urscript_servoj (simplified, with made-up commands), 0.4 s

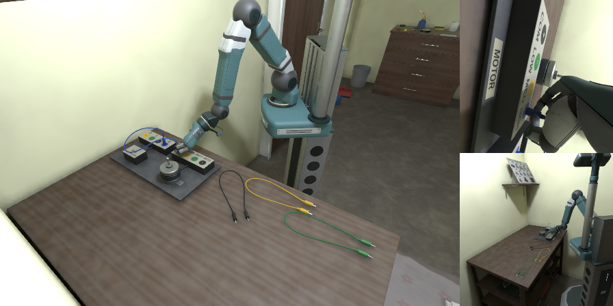R joints -29 30 135 -49 -67, 529 235 64, 80 -19 -56, 23 97 1, 0, tips 18 35 106, 19 56 108, 7 45 63. Torso joints 621. Base. Camera 327 1087 667, -2 -80 -60, -100 3 -2
servoj([-0.5111, 0.5296, 2.3636, -0.8587, -1.1745])
rq_move(255)
set_thumb([0.018, 0.035, 0.106])
set_index([0.019, 0.056, 0.108])
set_middle([0.007, 0.045, 0.063])
set_torso([0.621])
set_base([0.000, 0.000, 0.0000])

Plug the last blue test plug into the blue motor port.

servoj([-0.5103, 0.5282, 2.3620, -0.8558, -1.1745])
set_thumb([0.018, 0.034, 0.106])
set_index([0.019, 0.057, 0.108])
